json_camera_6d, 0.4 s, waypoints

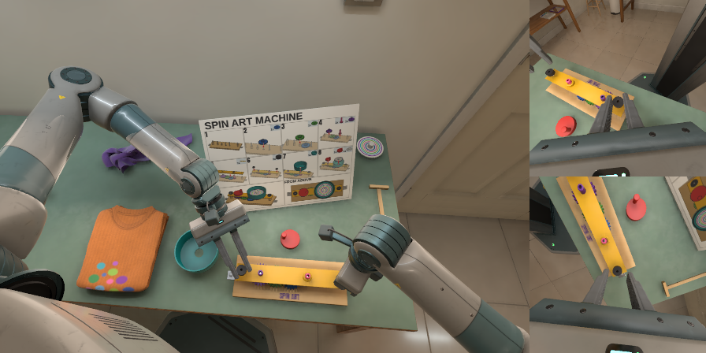R 193 236 702, 1 50 87, 58 -71 40, 43. L -59 231 730, 33 88 33, -88 42 -23, 24. Base. Camera 832, -2 -51 -86
{"right": {"position": [0.193, 0.236, 0.702], "rotation": [-0.811, -0.501, 0.302, 0.585, -0.706, 0.400], "gripper": 0.043}, "left": {"position": [-0.059, 0.231, 0.730], "rotation": [0.345, 0.216, -0.913, -0.877, 0.421, -0.232], "gripper": 0.024}, "base": [0.000, 0.000, 0.000]}

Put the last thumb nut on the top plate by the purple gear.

{"right": {"position": [0.194, 0.236, 0.702], "rotation": [-0.811, -0.501, 0.302, 0.585, -0.704, 0.402], "gripper": 0.043}, "left": {"position": [-0.058, 0.235, 0.740], "rotation": [0.345, 0.215, -0.913, -0.877, 0.421, -0.232], "gripper": 0.000}, "base": [0.000, 0.000, -0.001]}
